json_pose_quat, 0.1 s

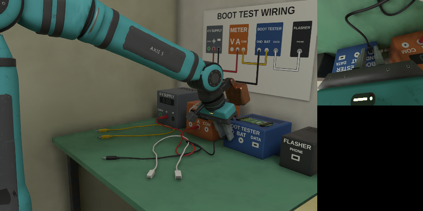R 687 136 50, 47 13 -87, -27 96 0, 22. Camera 153 -617 344, 36 91 -22, 93 -37 0
{"arm": {"position": [0.687, 0.136, 0.050], "rotation": [0.248, -0.131, 0.959, 0.034], "gripper": 0.022}}

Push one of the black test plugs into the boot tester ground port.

{"arm": {"position": [0.687, 0.137, 0.050], "rotation": [0.253, -0.131, 0.958, 0.034], "gripper": 0.024}}
